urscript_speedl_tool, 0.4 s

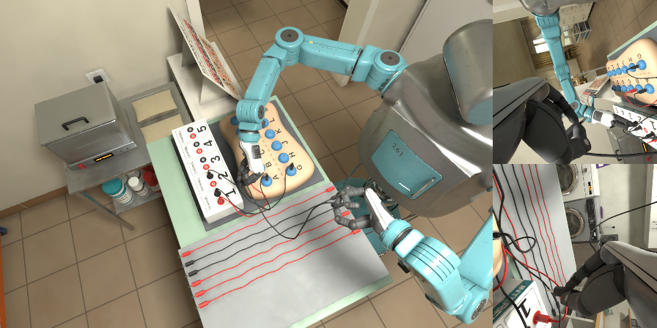R -43 860 370, -49 80 -34, 52 -4 -85, 0, tips 15 35 124, 18 56 126, 7 45 63. L 177 670 225, -84 50 22, -22 6 -97, 1, tips 20 -34 107, 19 -55 107, 6 -45 63. Base. Camera 1896, -3 89 45, 100 3 0

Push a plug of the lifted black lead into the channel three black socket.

speedl(in_tool([-0.078, -0.219, 0.008, -0.01, -0.02, 0.04]), a=5) # right
rq_move(254) # right
set_thumb([0.003, -0.002, 0.002]) # right
set_index([0.000, 0.000, 0.000]) # right
set_middle([0.000, 0.000, 0.000]) # right
speedl(in_tool([0.074, -0.034, 0.105, 0.20, -0.03, 0.08]), a=5) # left
rq_move(255) # left
set_thumb([0.000, 0.000, 0.000]) # left
set_index([0.000, 0.000, 0.000]) # left
set_middle([0.000, 0.000, 0.000]) # left
set_base([0.000, 0.000, 0.000])
